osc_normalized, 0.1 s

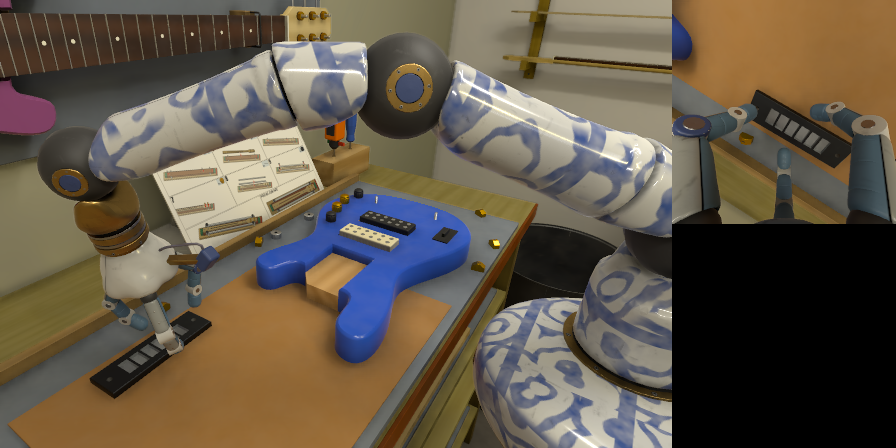R 584 279 60, 0 -26 -97, 1 97 -26, 67, tips 0 -42 144, 36 21 144, -36 21 144. Base. Camera 139 558 459, 49 -75 -45, -83 -56 3

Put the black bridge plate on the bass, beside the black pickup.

[-0.005, -0.001, -0.019, 0.000, 0.000, 0.000, 0.06, 0.000, 0.000, 0.000, 0.000, 0.000, 0.000, 0.000, 0.000, 0.000, 0.000, 0.000, 0.000]
